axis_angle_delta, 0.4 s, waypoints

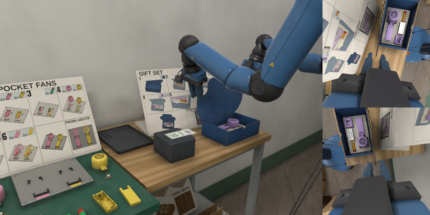R 588 -77 190, 5 39 -92, 98 14 12, 24. L 544 233 190, 16 -35 -92, -98 -14 -12, 24. Base. Camera -278 865 468, 83 -47 -31, -49 -87 2

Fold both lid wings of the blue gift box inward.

right position: -0.2 0.9 -2.7; rotation: -0.15 0.98 -0.08 6.4
left position: 0.4 -1.1 -2.7; rotation: -0.10 0.99 -0.08 6.6
base: 0.0 0.0 0.0
